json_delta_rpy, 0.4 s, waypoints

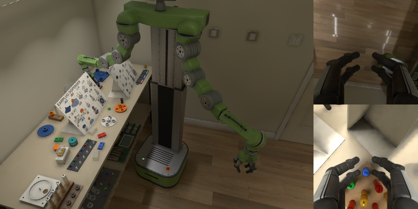R 74 -629 68, 21 38 -90, 87 -49 -1, 28, tips 18 -22 147, 18 22 147, -18 21 147, -18 -22 147. L 347 663 98, 0 0 -100, 34 -94 0, 28, tips 18 22 147, 18 -22 146, -18 -22 146, -18 22 146. Base. Camera 1175 552 1150, -68 -35 -64, -45 89 -1

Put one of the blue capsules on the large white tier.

{"right": {"position": {"x": 0.0, "y": -0.2, "z": 0.3}, "rotation": {"roll": -0.1, "pitch": 0.0, "yaw": 0.0}, "grip": 0.14, "thumb": {"thumb_x": 0.0, "thumb_y": 5.0, "thumb_z": 0.0}, "index": {"index_x": 0.0, "index_y": -5.0, "index_z": 0.0}, "middle": {"middle_x": 0.0, "middle_y": -5.0, "middle_z": 0.0}, "ring": {"ring_x": 0.0, "ring_y": 5.0, "ring_z": 0.0}}, "left": {"position": {"x": 0.0, "y": 0.0, "z": 0.1}, "grip": 0.23, "thumb": {"thumb_x": 0.0, "thumb_y": 0.2, "thumb_z": 0.1}, "index": {"index_x": 0.0, "index_y": -0.3, "index_z": 0.1}, "middle": {"middle_x": 0.0, "middle_y": -0.3, "middle_z": 0.1}, "ring": {"ring_x": 0.0, "ring_y": 0.3, "ring_z": 0.1}}}
